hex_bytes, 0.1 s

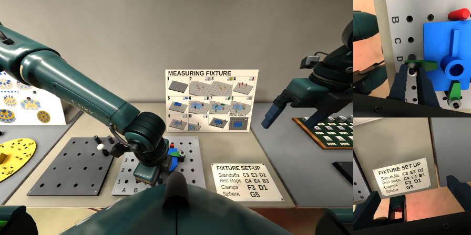R 306 235 221, 0 100 0, 100 0 0, 110. L -59 385 144, 0 100 0, 28 0 96, 17. Base. Head 0 44. Camera 477, 0 69 72, 100 0 0

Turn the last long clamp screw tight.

8008008008008008000008008008008027FF553D92800800800800800
